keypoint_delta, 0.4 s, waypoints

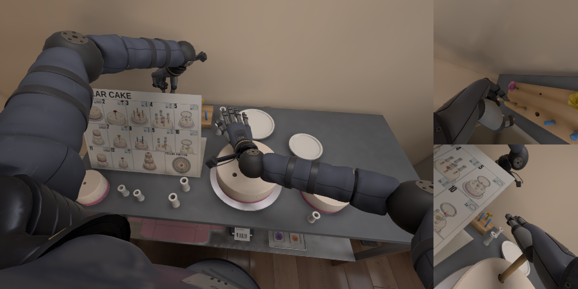R 46 549 438, -8 89 45, -13 -46 88, 29, tips 56 104 74, 27 143 97, 4 154 102, -18 145 98, -40 123 85. L -199 512 642, -18 97 -18, 70 -1 -72, 21, tips 15 -22 124, 16 -72 126, 6 -44 74, -10 -41 66, -22 -39 59. Base. Head 25 53. Camera 665, 0 80 60, 100 0 0

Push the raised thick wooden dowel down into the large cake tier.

R495509503501502498499497505t500500500i500500500m500500500r500500500l500500500 L468530495508500497497500499t500500500i499500499m500500500r500500500l500500500 B500500500
